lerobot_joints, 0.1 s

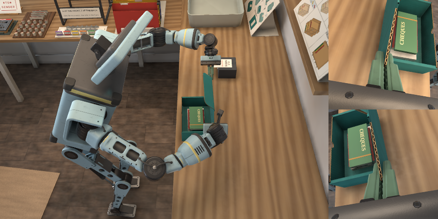R joints 94 29 -62 73 107 -70 -58, 607 -72 941, -1 76 -65, 100 1 -1, 2. L joints 93 47 -61 68 119 -80 -75, 598 263 942, 1 -76 -65, -100 -2 0, 2. Torso joints 412. Base. Camera 522 -1133 2265, -10 66 -75, 100 7 -7
{"right_j1.pos": 93.6, "right_j2.pos": 29.2, "right_j3.pos": -62.3, "right_j4.pos": 72.6, "right_j5.pos": 107.2, "right_j6.pos": -69.9, "right_j7.pos": -57.8, "right_grip.pos": 2, "left_j1.pos": 92.7, "left_j2.pos": 47.4, "left_j3.pos": -60.6, "left_j4.pos": 68.3, "left_j5.pos": 118.9, "left_j6.pos": -80.2, "left_j7.pos": -75.2, "left_grip.pos": 2, "t1.pos": 412.0, "forward.pos": 0.0, "left.pos": 0.0, "turn_left.pos": 0.0}

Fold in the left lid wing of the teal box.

{"right_j1.pos": 92.4, "right_j2.pos": 32.2, "right_j3.pos": -62.8, "right_j4.pos": 79.4, "right_j5.pos": 103.9, "right_j6.pos": -64.5, "right_j7.pos": -49.6, "right_grip.pos": 0, "left_j1.pos": 90.7, "left_j2.pos": 51.3, "left_j3.pos": -60.1, "left_j4.pos": 75.6, "left_j5.pos": 117.6, "left_j6.pos": -73.7, "left_j7.pos": -68.8, "left_grip.pos": 0, "t1.pos": 412.0, "forward.pos": 0.0, "left.pos": 0.0, "turn_left.pos": 0.0}
